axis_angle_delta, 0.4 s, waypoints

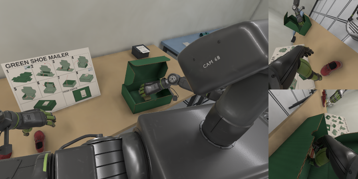R 585 -123 816, 54 9 -83, -16 99 0, 33, tips 15 19 124, 21 69 126, 4 67 125, -13 61 122, -28 63 109. L 386 442 886, 32 8 -94, -29 96 -1, 86, tips 15 4 125, 21 -97 125, 4 -97 125, -12 -98 122, -28 -97 106. Base. Camera -95 237 1516, 69 -29 -66, -28 -95 12

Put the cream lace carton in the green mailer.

right position: 0.0 0.0 -1.4; rotation: 0.33 -0.45 0.83 1.0; gripper: 2.0; thumb: 0.0 1.0 -0.2; index: 0.0 -0.9 -0.2; middle: 0.0 -0.1 0.0; ring: 0.0 0.0 0.0; little: 0.0 0.0 0.0
left position: -0.8 1.7 -0.8; rotation: 0.22 -0.25 -0.94 6.0; thumb: 0.0 0.0 0.0; index: 0.0 0.0 0.0; middle: 0.0 0.0 0.0; ring: 0.0 0.0 0.0; little: 0.0 -0.1 0.0
base: 0.0 0.1 0.0
